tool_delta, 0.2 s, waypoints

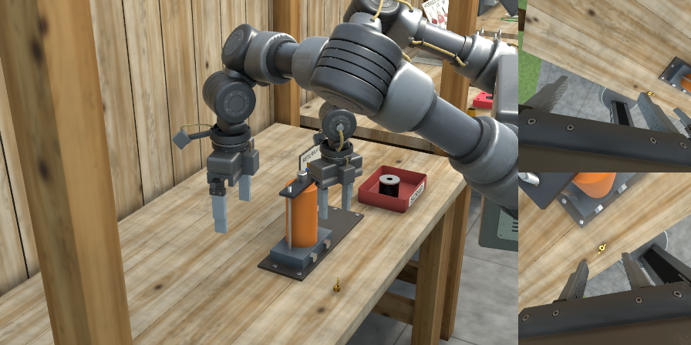R 150 717 1310, 0 100 0, 83 0 56, 54. L -57 574 1054, 0 100 0, 31 0 95, 110. Base. Camera 905, -1 43 90, 100 2 0

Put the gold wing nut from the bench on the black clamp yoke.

R461486600500500436500 L501501500 B500500500
